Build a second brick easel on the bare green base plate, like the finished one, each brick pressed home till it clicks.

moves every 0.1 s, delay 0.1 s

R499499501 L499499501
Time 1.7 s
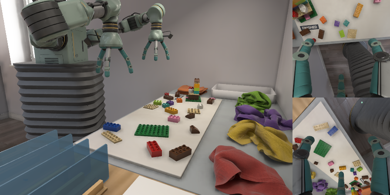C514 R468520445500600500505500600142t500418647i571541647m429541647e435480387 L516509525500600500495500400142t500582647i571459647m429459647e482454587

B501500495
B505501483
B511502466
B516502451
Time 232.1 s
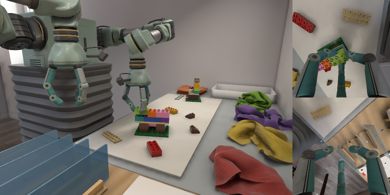C514 R452532378500600500487500401047t500469647i527516647m473516647e398464334 L496552423502600499401502515029t500519645i520489646m479488646e523477486

L500502501
L499503501
L499502501
L499502501t500490496i479507490m522507489
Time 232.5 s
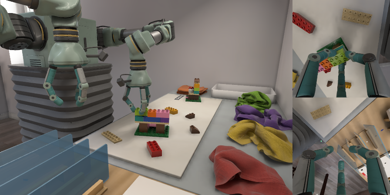C514 R452531378500600500487500401047t500469647i527516647m473516647e398464334 L496553423502600499401502515029t500519645i520489646m478489646e523477486

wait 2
L500500501t500495498i489504496m512504496
L500499501t500501500i500501500m500500501
Lt500502500i501499500m499499500
L500498501t500503500i502499500m498499500
L499493502t500503500i503498500m498498500
L499487502500500501500t500503500m498498500
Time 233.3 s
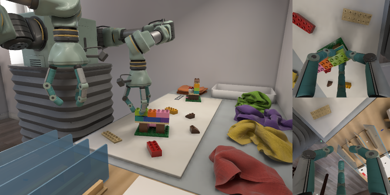C514 R452532378500600500487500401047t500469647i527516647m473516647e398464334 L496553423501600499401502515034t500522645i522488646m476488646e523477486

L499482502501500501500
L500482501t500503501i502499500m500499500
L500487501t500504501i501499500m500499500
L500493501t500504501i501499500
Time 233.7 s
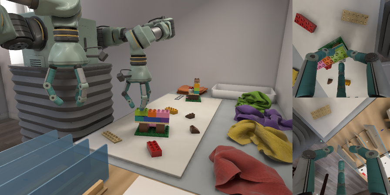C514 R452531378500600500487500401047t500469647i527516647m473516647e398464334 L496548423501600500401501515040t500526646i525486646m475486646e523473486

L499497502500500501500
Lt500502500
hold
Lt500497500i497502500m503502500
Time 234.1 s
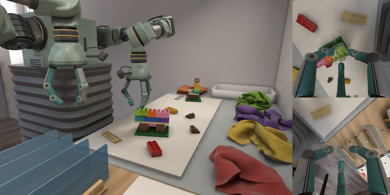C514 R452532378500600500487500401047t500469647i527516647m473516647e398464334 L496547423500600500401500515042t500529646i525486646m475485646e523473487

L500499501i496502500
L501499501i496502500m503502500
L502499501t500496500i496502500m503502500
L503499501i496502500m503502500
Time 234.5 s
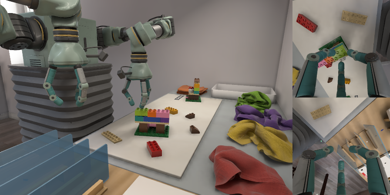C514 R452532378500600500487500401047t500469647i527516647m473516647e398464334 L496547423500600500401500515034t500525646i521488646m478487646e523473487

L504499501t500496500i496502500m503502500
L504499501t500496500i496502500m504502500
L504499501i496502500
Lt500496500i496502500m504502500
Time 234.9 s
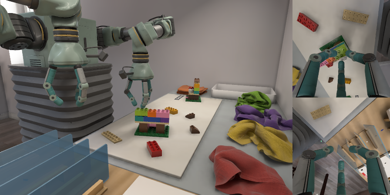C514 R452532378500600500487500401047t500469647i527516647m473516647e398464334 L498547423500600500401500515025t500520646i517490647m482490646e523473487

Lt500496500i496502500m504502500
Li496503500
Lt500496500i496503500m504502500
L500499502t500496500i496503500m504502500
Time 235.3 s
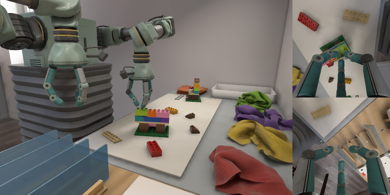C514 R452532378500600500487500401047t500469647i527516647m473516647e398464334 L498547423500600500401500515016t500516646i513493647m486492646e523473487

L500500502i495502500
L500502502t500496501i495502500m504502501
L499504501t500496501i495503500m504502501
L499504501t500496500i495503500m504503500
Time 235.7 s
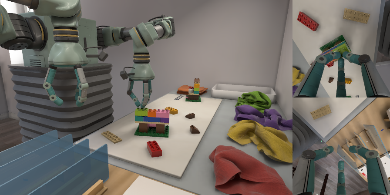C514 R452531378500600500487500401047t500469647i527516647m473516647e398464334 L498548423500600500401500515005t500511647i507496647m490494647e523473487

L499506502t500494500m506503500
L499508503t500494499m506503499
L499512504t500498499i498501499m502501499
L499516504t500495498i493504497m506503497
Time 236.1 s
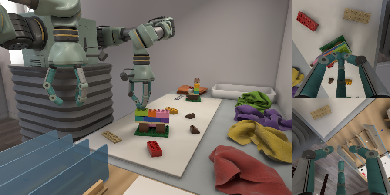C514 R452531378500600500487500401047t500469647i527516647m473516647e398464334 L498549423500600500401500516000t500508648i506497647m493496647e523474487

L500517504t500495497
L499518505
hold
L498518504i495501498m505502498
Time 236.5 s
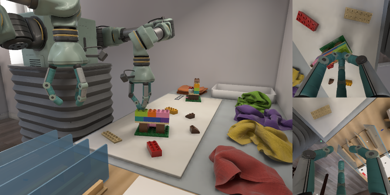C514 R452531378500600500487500401047t500469647i527516647m473516647e398464334 L499550423501600499401501515000t500509647i505499646m493498646e523475488

L498518504t500495497i495501498
Lt500490495i490504494m509505495
Lt500480488i477511483m522512485
L498514503t500475485i472514478m527515480
